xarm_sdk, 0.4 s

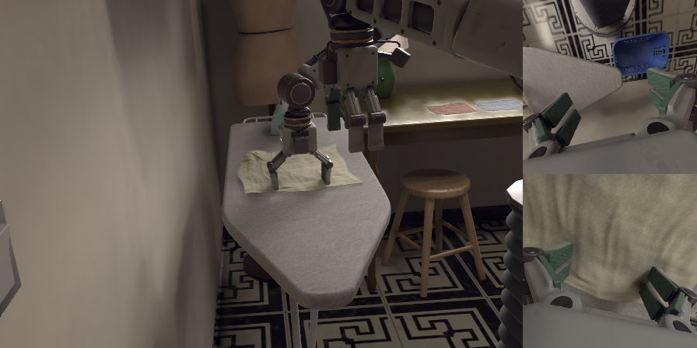R 498 -553 881, 0 0 -100, -100 5 0, 112. L 500 -93 1128, 0 0 -100, 0 100 0, 112. Camera 763 789 1415, -12 -93 -34, -99 15 -7
right.set_servo_cartesian([497.6, -553.2, 880.9, -180.0, -0.1, -92.7])
right.set_gripper_position(850)
left.set_servo_cartesian([499.9, -92.6, 1128.5, 179.9, -0.1, 180.0])
left.set_gripper_position(850)

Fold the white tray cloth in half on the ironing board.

right.set_servo_cartesian([493.6, -484.9, 879.0, -180.0, -0.2, -92.0])
left.set_servo_cartesian([499.8, -91.7, 1128.7, 180.0, 0.0, 180.0])
